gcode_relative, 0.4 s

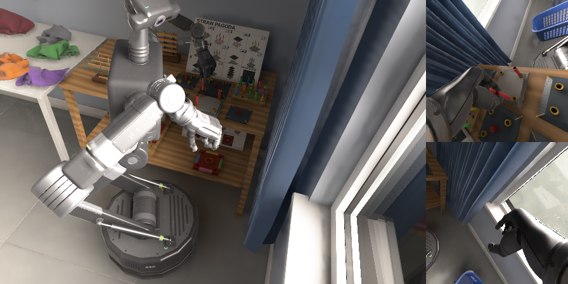R 206 -336 1129, 0 0 -100, 100 9 0, 23, tips 15 20 125, 15 73 125, 7 44 74, -10 40 66, -22 39 59. L 287 365 890, 0 0 -100, -39 92 0, 1, tips 15 -35 124, 16 -58 126, 7 -45 65, -10 -42 57, -22 -42 52. Base. Camera 105 -950 1757, 14 70 -70, 99 -12 8

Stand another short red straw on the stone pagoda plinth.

T1 G91 G1 X0.5 Y0.2 Z0.0
T2 G91 G1 X-2.7 Y-0.3 Z-9.2 A0.0 B0.0 C0.0 S0.3
